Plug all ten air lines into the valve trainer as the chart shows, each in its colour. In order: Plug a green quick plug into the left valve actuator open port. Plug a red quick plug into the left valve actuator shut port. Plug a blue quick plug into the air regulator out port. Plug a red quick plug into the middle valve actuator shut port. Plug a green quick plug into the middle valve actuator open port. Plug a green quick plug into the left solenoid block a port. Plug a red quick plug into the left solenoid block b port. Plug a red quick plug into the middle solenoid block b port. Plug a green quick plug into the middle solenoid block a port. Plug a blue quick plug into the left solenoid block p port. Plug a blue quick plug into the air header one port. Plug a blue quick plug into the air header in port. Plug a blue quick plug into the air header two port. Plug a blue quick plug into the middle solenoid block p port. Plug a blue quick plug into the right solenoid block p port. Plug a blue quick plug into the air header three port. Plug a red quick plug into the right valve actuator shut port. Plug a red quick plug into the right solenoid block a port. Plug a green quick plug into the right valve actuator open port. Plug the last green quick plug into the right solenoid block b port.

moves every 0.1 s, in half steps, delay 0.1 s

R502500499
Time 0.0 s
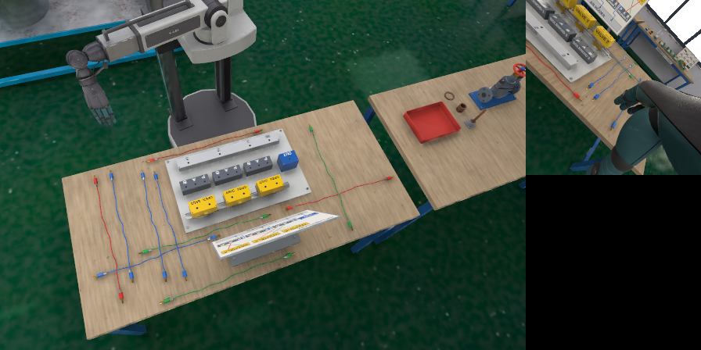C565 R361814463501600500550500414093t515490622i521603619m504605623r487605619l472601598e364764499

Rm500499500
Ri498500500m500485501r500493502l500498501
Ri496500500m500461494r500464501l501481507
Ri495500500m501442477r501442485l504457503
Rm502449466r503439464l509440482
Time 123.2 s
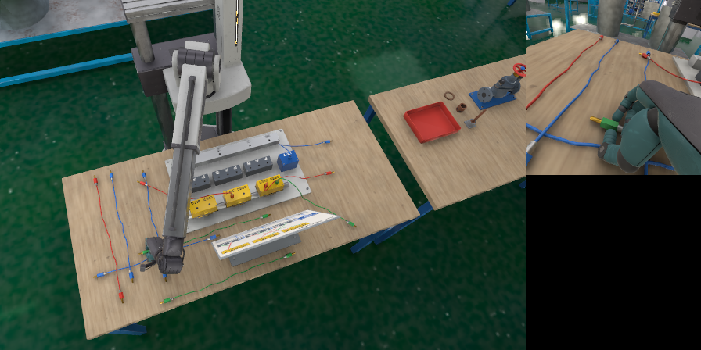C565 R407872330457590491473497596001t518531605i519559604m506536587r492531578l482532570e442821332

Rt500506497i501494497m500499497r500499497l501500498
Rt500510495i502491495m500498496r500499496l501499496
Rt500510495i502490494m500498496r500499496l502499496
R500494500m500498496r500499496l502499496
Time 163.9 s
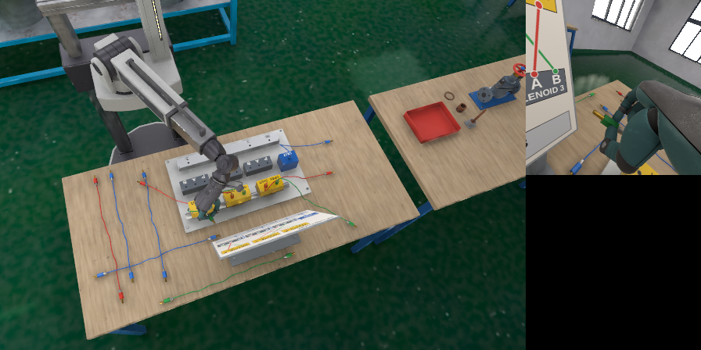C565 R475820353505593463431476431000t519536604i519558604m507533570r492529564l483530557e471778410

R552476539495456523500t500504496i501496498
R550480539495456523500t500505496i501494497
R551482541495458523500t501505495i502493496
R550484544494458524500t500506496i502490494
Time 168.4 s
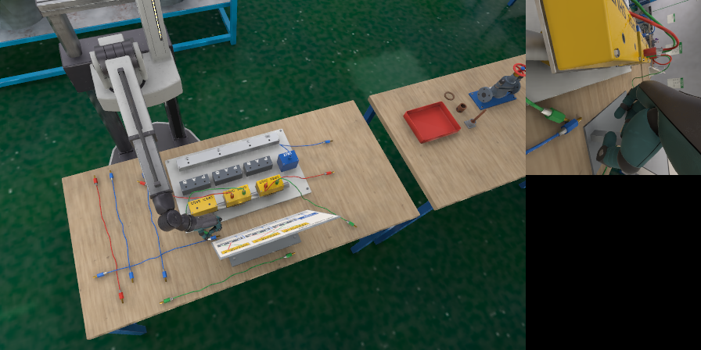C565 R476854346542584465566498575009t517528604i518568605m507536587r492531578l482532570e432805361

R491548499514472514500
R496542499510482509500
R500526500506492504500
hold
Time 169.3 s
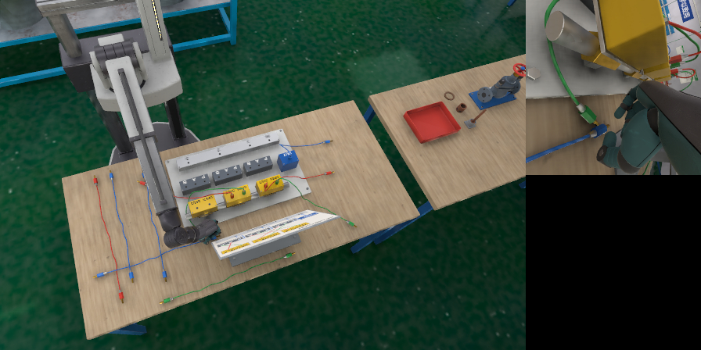C565 R474864346539590480552496585009t517528604i518568605m506536587r492531578l482532570e434812354

R472520512
R481524507
R489524504
R494522502
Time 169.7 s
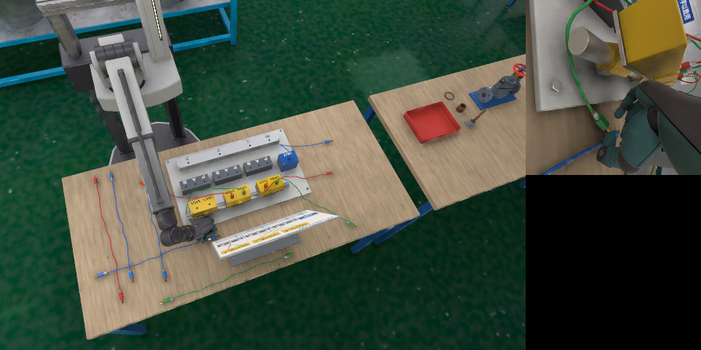C565 R470869349540590480551496586009t517528604i518568605m506536587r492531578l482532570e431816356

R497518499
R497514499
hold
hold
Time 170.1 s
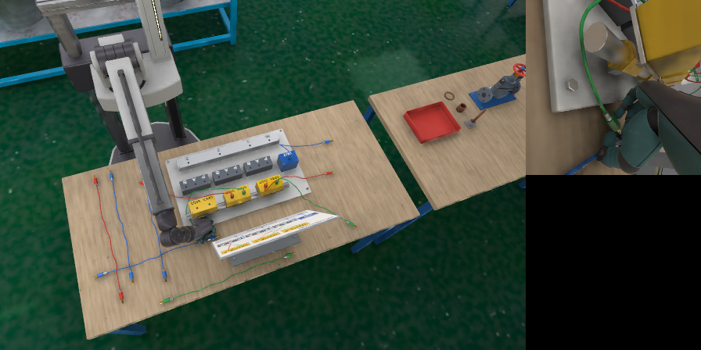C565 R469872349540590480551496586009t517528604i518568605m506536587r492531578l482532570e430818356

Rt501499500
hold
Rt501501500i500499500
Rt501505500i500496500
hold
Ri501496500
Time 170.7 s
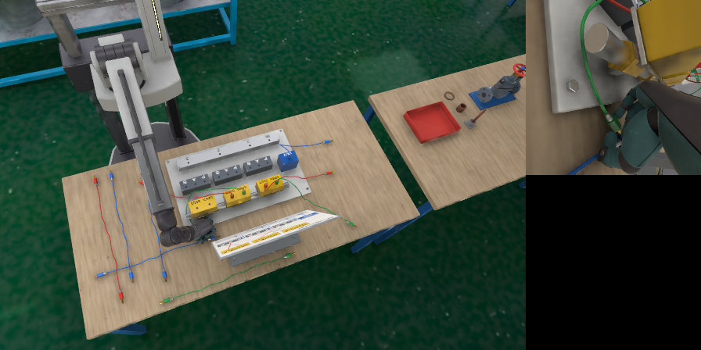C565 R469872349539590480551497586007t517529604i518566605m506536587r492531578l482532570e430818356

Rt501503500i501495500
Ri501495499
Rt501503500i501495499
Rt501503500i500498500
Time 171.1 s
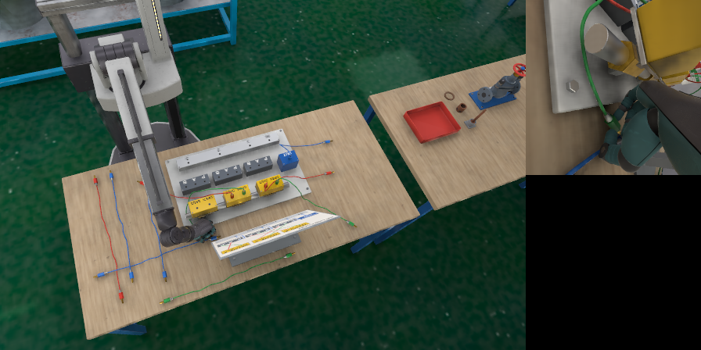C565 R469872349539590480551496586002t517532604i519561604m506536587r492531578l482532570e431818356

Rt501501499i500498499m500500499
Rt501505497i501494497m500499496r500499497l501500498
Rt502508496i502491495m500498496r500499496l502499496
Rt501509496i502491495m500498496r500499496
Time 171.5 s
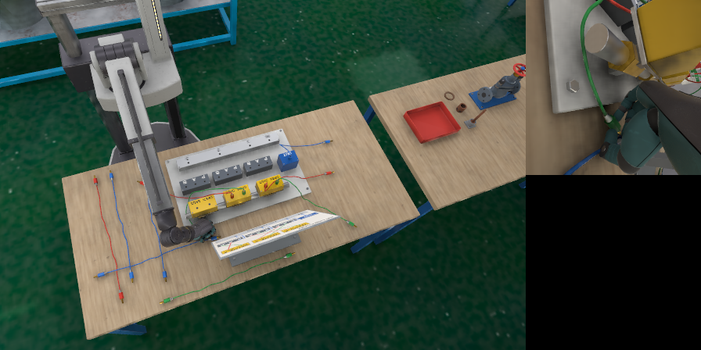C565 R469872349540590480551496586000t517533604i519560604m507536585r492531577l482532569e431818355

Ri501491495m500498496r500499496l502499496
R500496500m500498496r500499496l502499496
R500490500t501508496m500499496r500499496l501499496
R500482500t501506497i501493497m500499496r500499496l501500496
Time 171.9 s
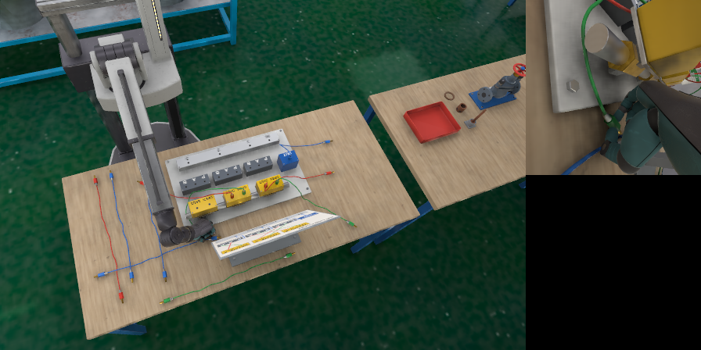C565 R469871349539590480551496586000t517535604i519559603m507533580r492530573l484530564e431817356

R499474498t501504498i501495498m500499496r500499496
R499466498t500503498m500499496r500499496
R499462498m500499496r500499496l500501499
R500474500m500500497l500501499
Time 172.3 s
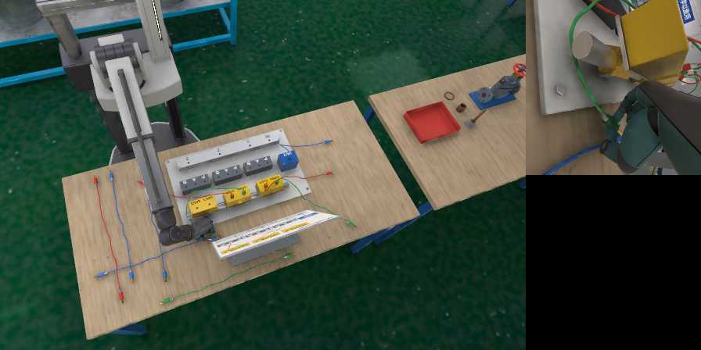C565 R469865349539590480551496586000t518535605i519559604m507532575r492528569l484530560e430811356

Ri501496498r500500497
hold
hold
R497500497
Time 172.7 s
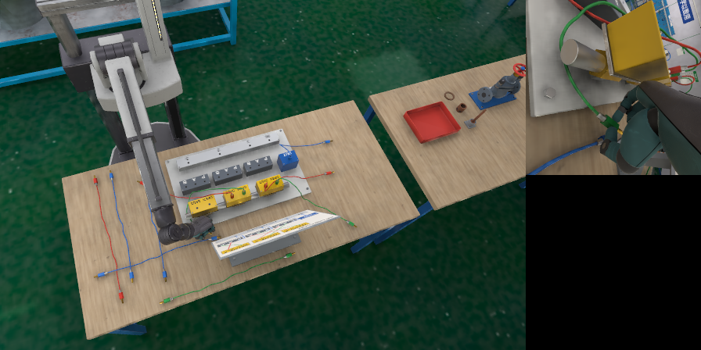C565 R469863349540590480551496586000t518535604i519559604m507532573r492528567l483531558e431810356

R483498489
R469496479
R456496471500504500500
R444496467500508500500
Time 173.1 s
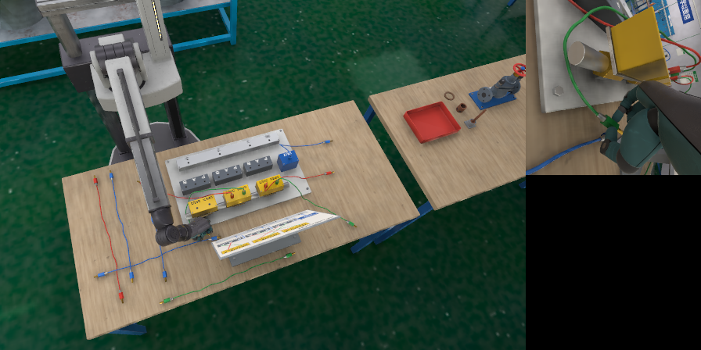C565 R465863346540590480551496586000t518535604i519559604m507532573r492528567l483531558e426810353

R433494473500516500500
R427496480501524502500
R427498492501532502500t500503497r500501498
R428500500500536500500t500504497i500494497m500500499
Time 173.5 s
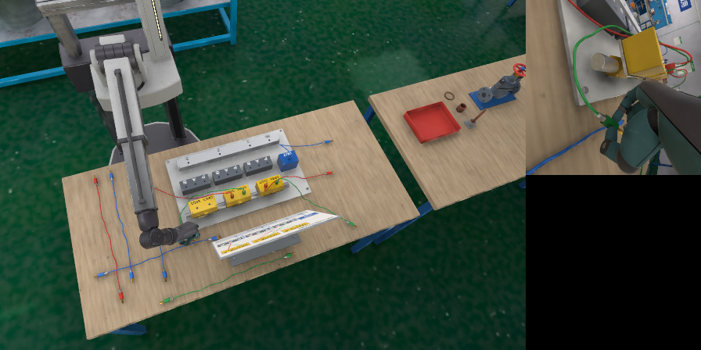C565 R451862341536590475563496578000t518535604i519559604m507532573r492528567l483531558e411809354

R431500508500538500500t501505496i501494496m500500498r500500497l500500499
R435502515500540500500t500506496i501493496
R440506524500540500500t501507495i502492495m500500498r499500497
R441508532500540500500t500508495
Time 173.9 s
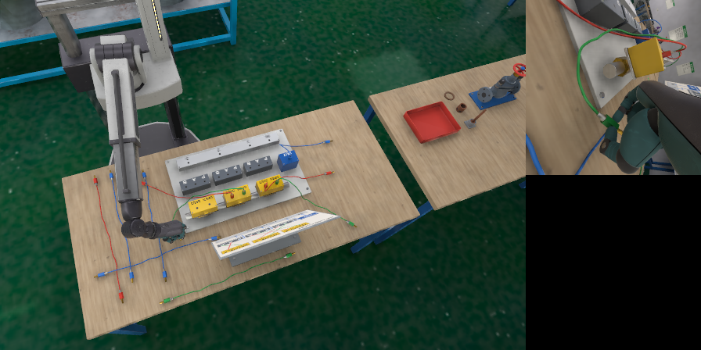C565 R437862344528590466582496557000t518535604i519558603m507532571r492528565l483531557e397809367

R445508541500538500500
R447510547498536501500i501492496
R453514551499530503500
R460516553501524502500
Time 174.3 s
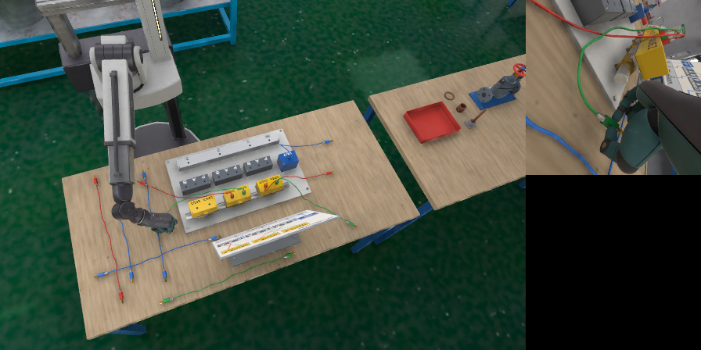C565 R425864352518590459594496533000t518536604i520558603m507532570r492529564l483531557e388810386

R470520547500516500500
R477522536500508500500
R484524525
R490520519
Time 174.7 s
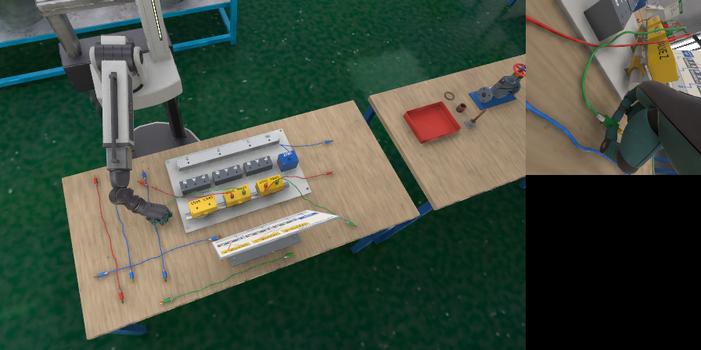C565 R419868362514590458597496523000t518536605i519558604m507532570r492529564l483531557e384813396

R495518515t501506495i501493496l501500500
R495514510t500503497i500495498
R498510505t501504497i500494497
Rt501505497i501492496
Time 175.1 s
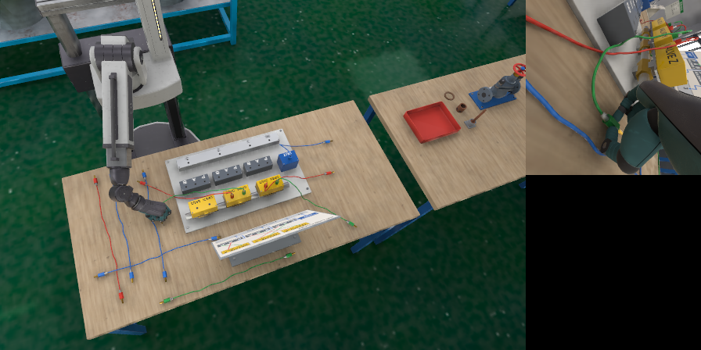C565 R417871365513590458597496523000t518536604i519559604m507532570r492529564l483531556e384815398

Rt501506496i502491495
Rt501507496
Rt501506497i502492496r500500499
Rt500502499i500498499
Rt500499500i499500500r499500500l499500500
Ri499501500r499500500l499500500
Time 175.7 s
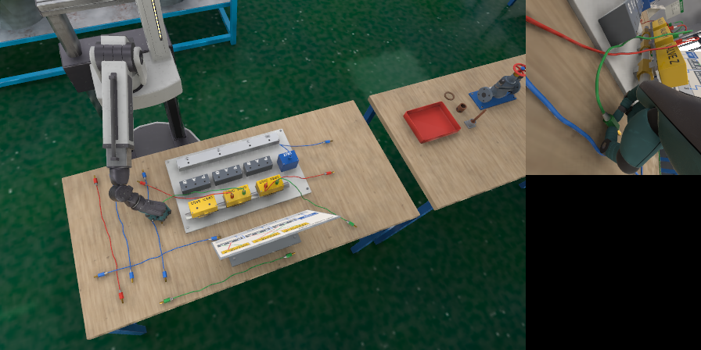C565 R417871365513590458597496523000t518535604i519560604m507532570r492529564l483531556e384815398

Rt500499500i500501500r500501500l501500500
Rt501498500i500501500r501500500l501500500
Rt501496501i500503501
Rt501492502i499507502m500500504r500500503l500500502
Rt499489500i498511501m500501508r499501507l500500508
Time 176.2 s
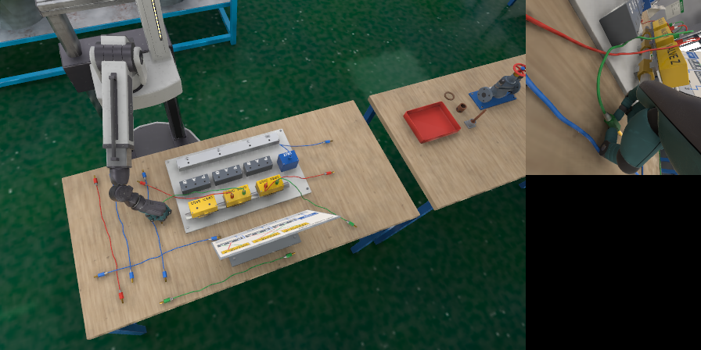C565 R417871365513590458597496523000t518532604i518563605m507532570r492529565l483531556e384815398

Rt498489500i498508500m500502511r499501506l500501510
Rt499492500i499503500m499502510l500500505
Rt500496500i500499500m499503508r500501503l500500505
Rt501499499m500502505r500501503l500500505
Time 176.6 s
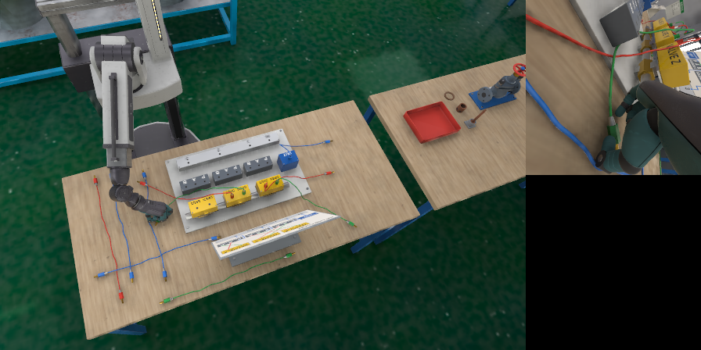C565 R417872365513590458597496523016t516522605i517571605m506534582r491530572l482531564e384815398

R499502498t501500499r500501503
Rt501501499m500501502r500501503
Rt500499499i500498499r500501503l500502503
Rt500504499i501495498m500500499r499500500l501501501
Rt501508498i502491496m500498496r500499496l501500497
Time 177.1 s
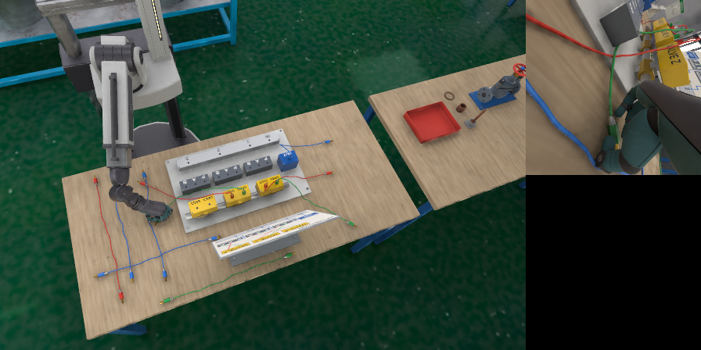C565 R417872365513590458597496523016t517523604i517570605m506536586r492531578l482532569e384815398

R501500497t501510498i502491497l502499496
R499490498t500500501i499504502m500501502r500500501l500501502
R500480500m500501503l500501502
R498466505l500501502
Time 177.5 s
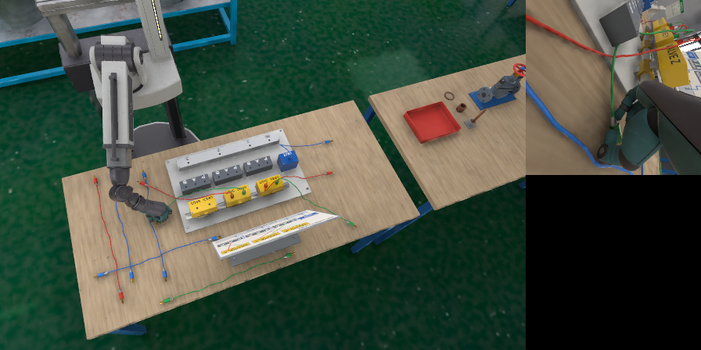C565 R417870365514590458597496523007t517529603i518565604m506535584r491531576l482532568e384813398

R497454510m500501502l500501502
R494450513m500501501
R495456515
R496474508
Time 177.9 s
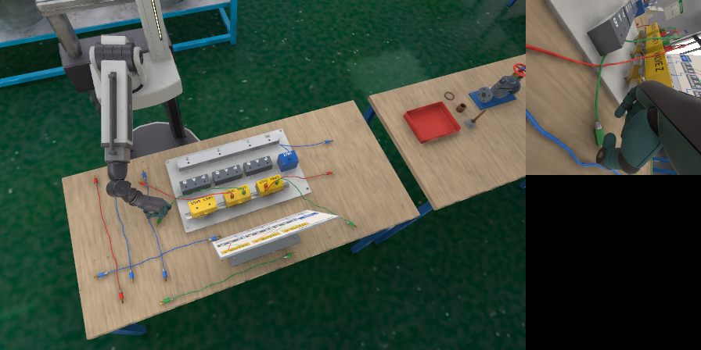C565 R417861367513590458597496523012t517526604i517570605m507536587r491531578l482533570e383805402

hold
R499500498
hold
R499498498t500502500i500498500
R499490498507506502500t500503499i500497499m500500499l501500500
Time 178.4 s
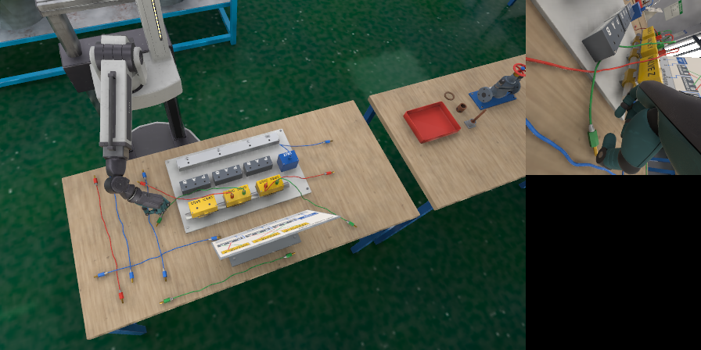C565 R416859368513590458597496523012t517526604i517570606m507536587r491531578l482533570e383804402

R500480500514512503500t500501500i500498500m499500500l500500501
R502480499518520504500
R504484499524524506500m500500501l500500501
R503486497528530507500
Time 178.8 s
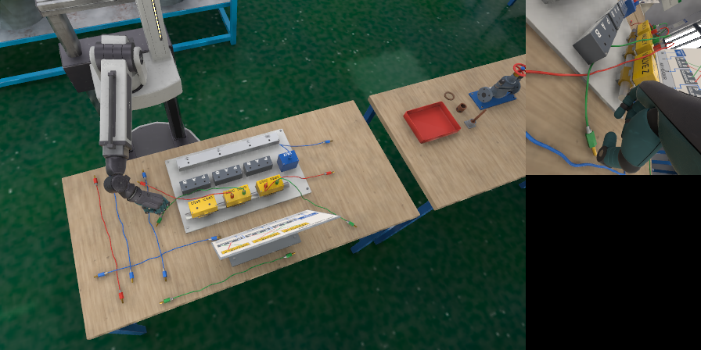C565 R416855369507594466599497513010t517528604i517568605m506536587r491531578l481532570e385799401

R501488497532534507500
R501490496533536509500
R502494495531538510500
R502494495529540511500
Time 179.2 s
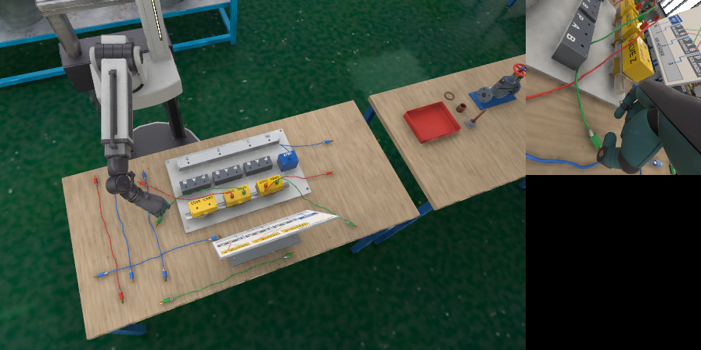C565 R416853369496599489599503488010t517527604i517568606m506536587r491531578l481532570e389795397

R501496497527542509500
R501498497527542509500
R502498495525542510500
R502498493523544511500
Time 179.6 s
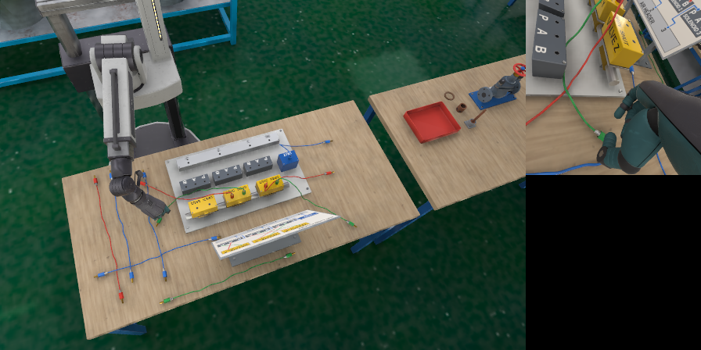C565 R416852369488599512591515461010t517527604i517568606m506536587r491531578l481532570e393793394

R501498496521544512500
R499500498519544512500
R499500498517546513500
R499500496515548512500
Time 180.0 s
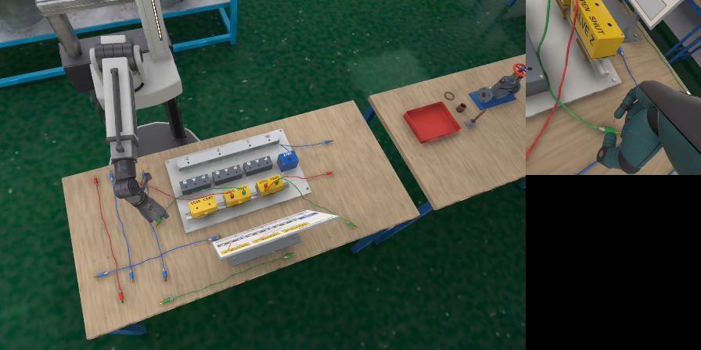C565 R416852370487594530572530437010t517527604i517568606m506536587r491531578l481532570e397791393

R499500496515548512500
R499500498513546512500
R499502498511548513500
R499502498507548512500
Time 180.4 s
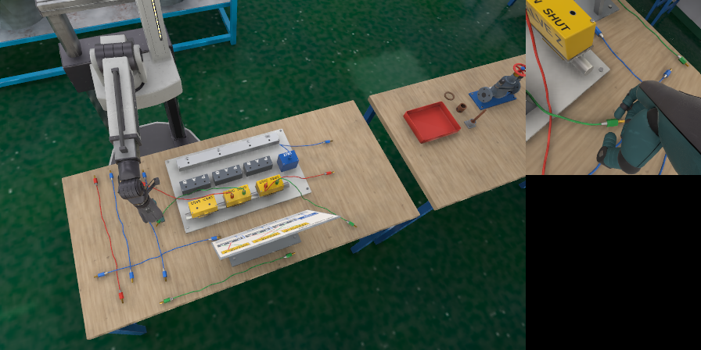C565 R416852370492590544544543421010t517527604i517568606m506536587r491531578l481532570e401790392

R499502498505548513500
R498502501504548511500
R498502501502550512500
R498502501500550513500
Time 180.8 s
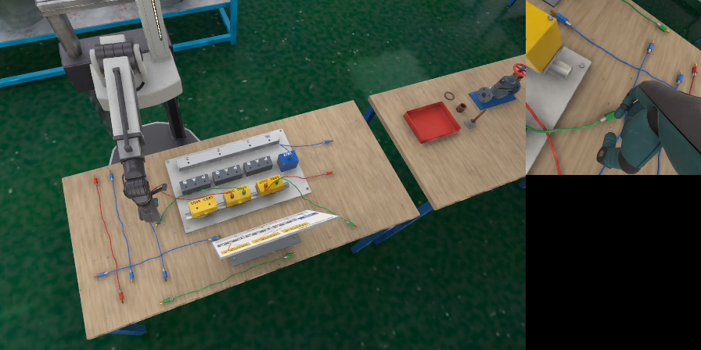C565 R416852370501587548510548413010t517527604i517568606m506536587r491531578l481532570e404790394

R497502499498548511500
R498502501495548510500
R498504501495548510500
R499504503493548511500
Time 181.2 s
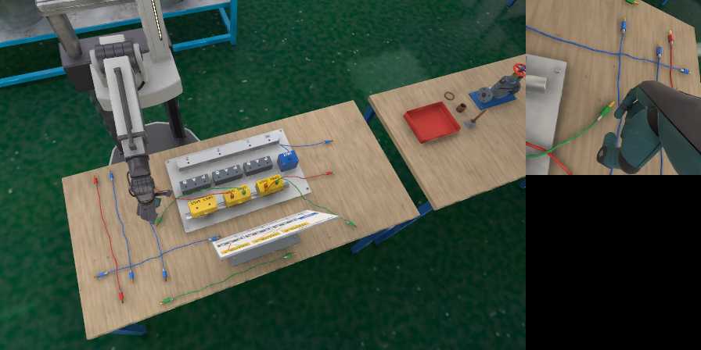C565 R416853370510589545474546415010t517527604i517568606m506536587r491531578l481532570e408790396

R499504503490548512500
R499504503488548513500
R499504503487548511500
R499504503484546510500
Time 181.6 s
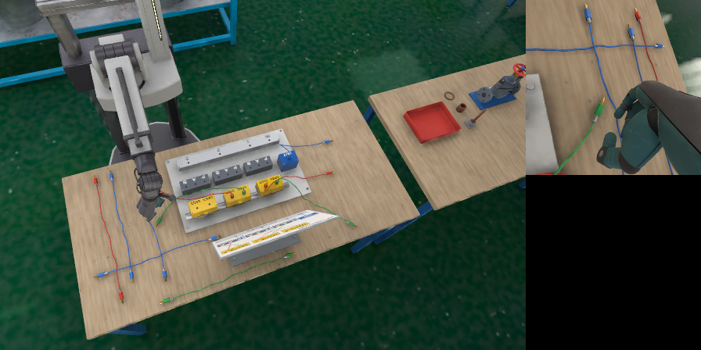C565 R416854371516593533442536427010t517527604i517568606m506536587r491531578l481532570e414791400

R499506504480546509500
R499506504478546510500
R500506506478544510500
R501508504476542509500
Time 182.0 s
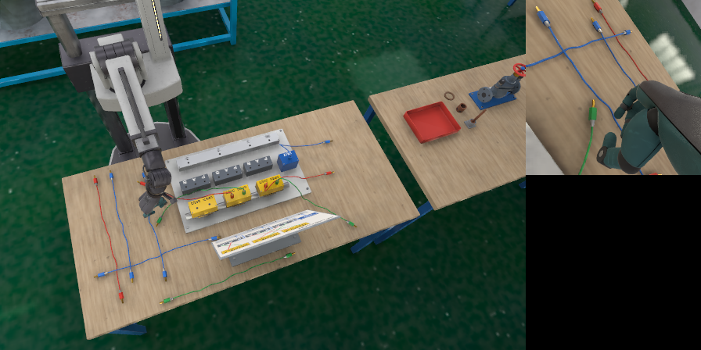C565 R416855371517598513418522446010t517527604i517568606m506536587r491531578l481532570e419794405

R501510504473542508500
R502512506470540506500
R502512506469538507500
R500514506469536507500
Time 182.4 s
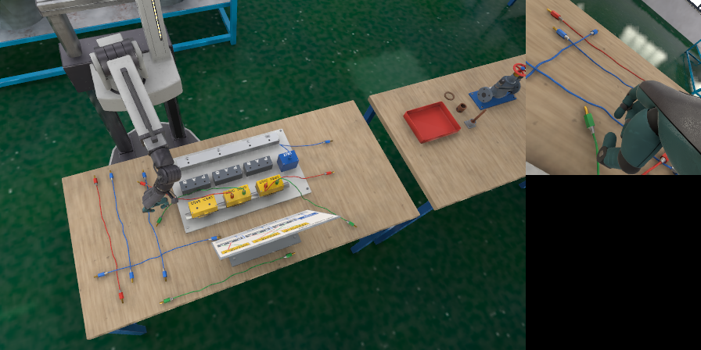C565 R416857372512599488405508470010t517527604i517568606m506536587r491531578l481532570e425799411

R501516504468534505500
R501520504470530505500
R503522503474526503500
R501526502480520503500
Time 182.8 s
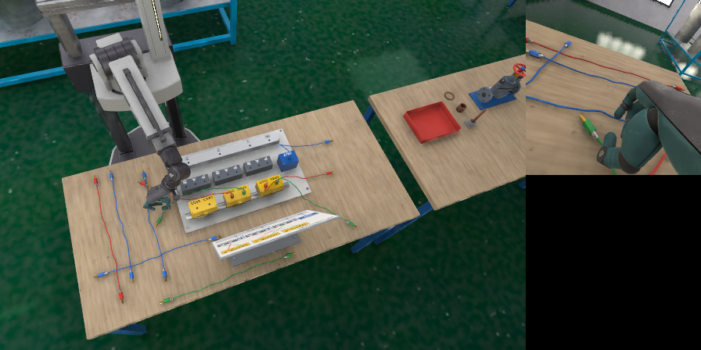C565 R416860372502593465400499492010t517527604i517568606m506536587r491531578l481532570e431807415

R500526500486514503500
R500518500492508503500
hold
hold
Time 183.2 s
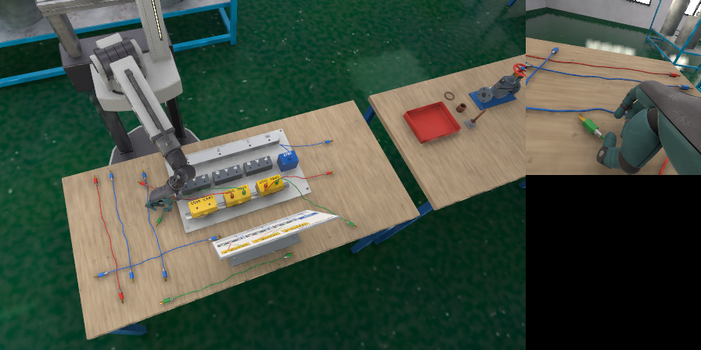C565 R416864372496590456400497501010t517527604i517568606m506536587r491531578l481532570e433811416

hold
R503510484501498497500t501504500i501496499
R504518471500498494500t500502499i500498499m500500499
R505524473t501504498i501495498m500499497r500499498l501500499
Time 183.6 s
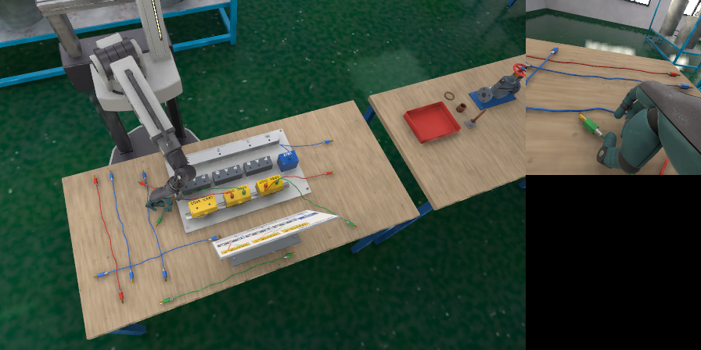C565 R416865370498590456400498500008t517529604i518566605m506536587r491531578l481532570e433813414

R502526482501500496500t500501500i500498500m499500500r500500499l501500501
R500524489t500499500i500499500m500500501l501500501
R500520494t500503499i500496498m500500499r500500498l501500499
R499516496t500501500i500499500m500501501r500501500l500500501
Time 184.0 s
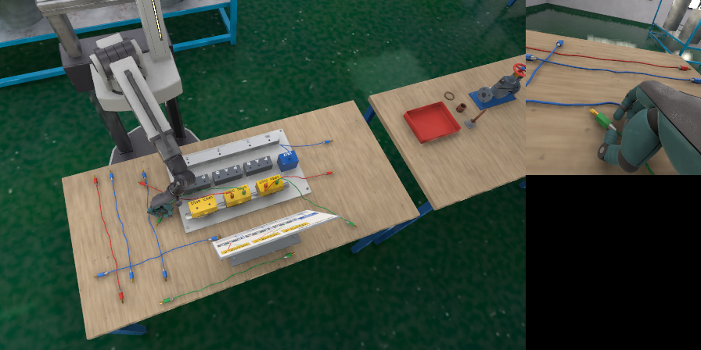C565 R417871367500590456400500501005t517530603i518564605m506536586r491531578l482532570e433816411

R499514498t500502500i500497499m500501500r500500499l501500500
Rt500500501i500502501m500501501r500500501l500500501
Rm500500501
hold
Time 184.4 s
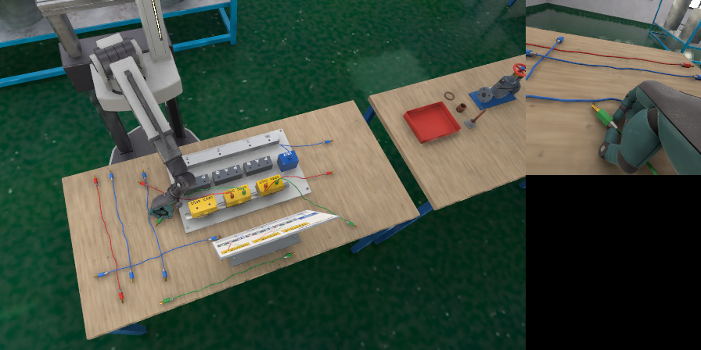C565 R417872367500590456400500500002t518533603i519562604m506537586r491532578l482532570e433818411

Ri499503501
Rt499501501i499500501
Rt499504501i500496500
R499504498
Rt500504500i501496499
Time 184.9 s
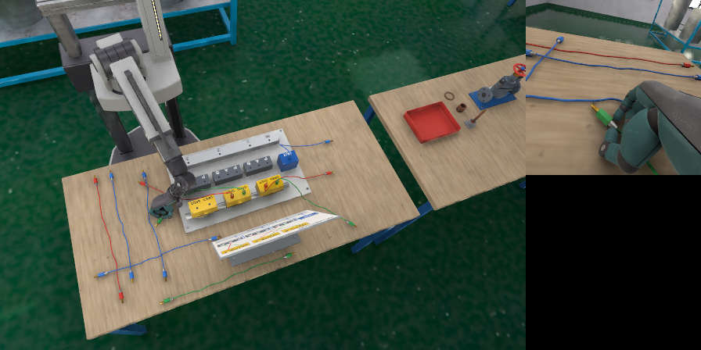C565 R417872367500590456400500500000t518534604i519561604m506536587r491531578l482532570e433818411

Rt500501499i500499499m500500499r500500499
Rt500504498i501496498m500499497r500499496l501500498
Rt500508496i501493496m500498496l502499496
Ri501492496m500498496r500499496
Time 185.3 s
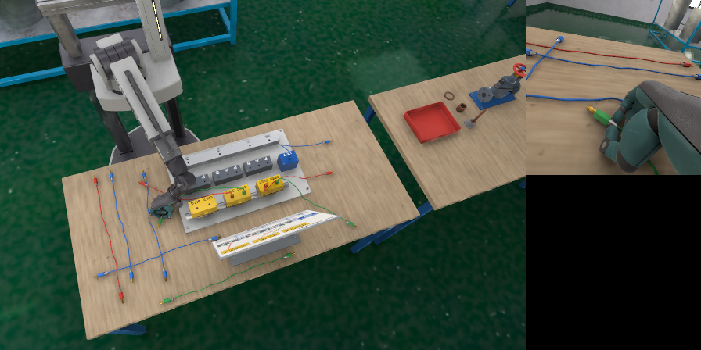C565 R417873367500590456400501500000t518537603i519557603m506536585r491531577l482532569e433818411

R497500499t500508497m500498496r500499496l502500496
R497494499t500508497i501493496m500498496r500499496l502500496
R499488498t500507497i501494497m500499496r500499496l501499496
R499480498t501504498i501496498m500499496r500499496l501499496
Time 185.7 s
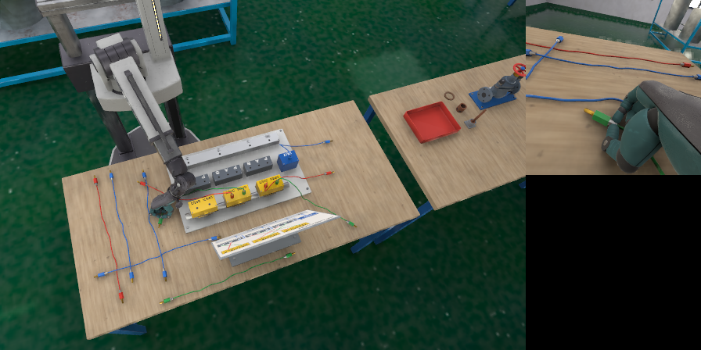C565 R417872367500590456400500500000t517539603i519556603m506533580r492530573l484531563e433817411

R500474500t501503499i501497499m500499496r500499496
R499468503m500499496r500499496
R499464504t500504498m500500496r500499496l500501499
R499476503
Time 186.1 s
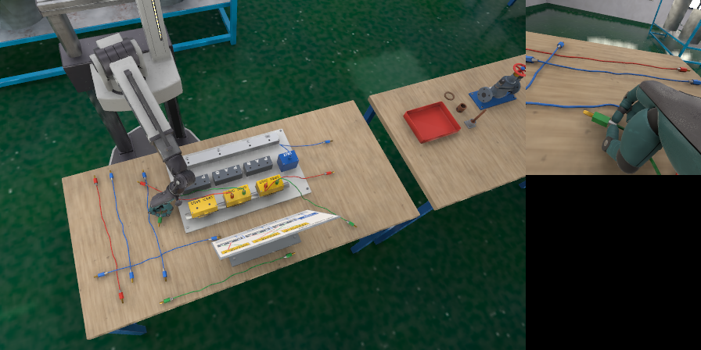C565 R417866368500590456400500500000t518538604i520557603m507532575r492529569l484530560e433811412

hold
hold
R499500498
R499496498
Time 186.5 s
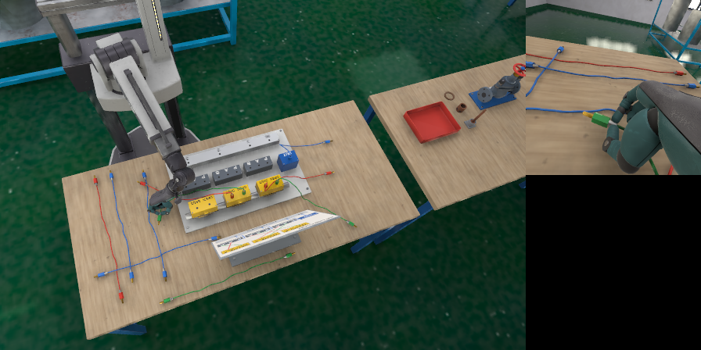C565 R417864368500590456400500500000t517539604i520557603m507533573r492528567l483531559e433810412

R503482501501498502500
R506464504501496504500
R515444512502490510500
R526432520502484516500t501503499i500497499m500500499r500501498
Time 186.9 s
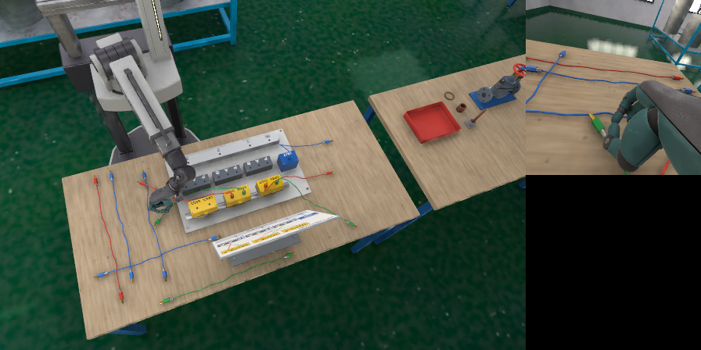C565 R419857369499590457400497497000t518541602i520554602m507533573r492528567l483531559e434805415

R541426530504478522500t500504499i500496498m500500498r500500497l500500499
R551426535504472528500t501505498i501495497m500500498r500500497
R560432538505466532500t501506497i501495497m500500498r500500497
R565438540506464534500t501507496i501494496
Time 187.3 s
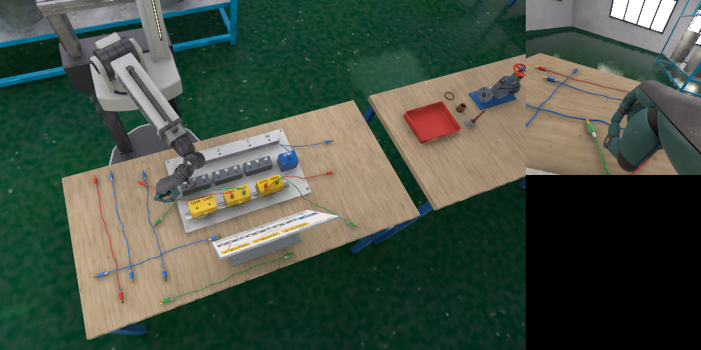C565 R429841377490590458405479477000t518543602i520553602m507533571r492528565l483531557e443796425

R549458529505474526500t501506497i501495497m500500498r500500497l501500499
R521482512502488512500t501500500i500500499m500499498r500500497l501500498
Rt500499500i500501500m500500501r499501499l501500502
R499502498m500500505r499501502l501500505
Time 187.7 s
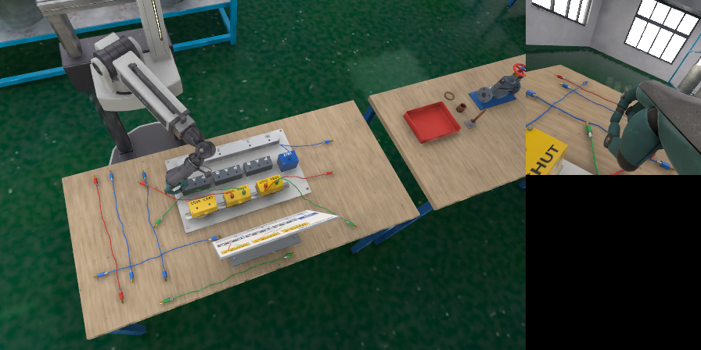C565 R435836381484590459411469466000t518542603i520554602m507532569r492528563l483531556e448794430

R497500497m500501506
R489500498501506497500t500498501i500502501m500501506r500500503l500500505
R478504497502512493500t500492502i499508502m500502509r500501507l500500505
R470516494502524489500t500488502i498512503m500503509r500501505l499502510
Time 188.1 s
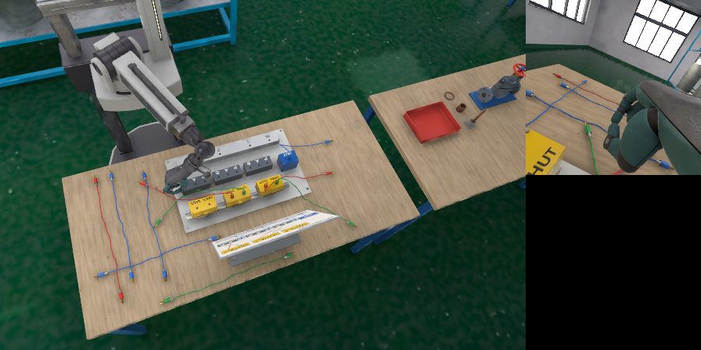C565 R433836381484590460409471469000t517539604i520557603m507533578r492529570l483531561e447793429

R467530491505534483500t500489500i497511502m500503508r499501504
R471540485506542481500t500493500m500502505r499501503l500501505
R472544480505546479500r499501503l500501504
R473544478506546481500i500501500r500501503l501501502
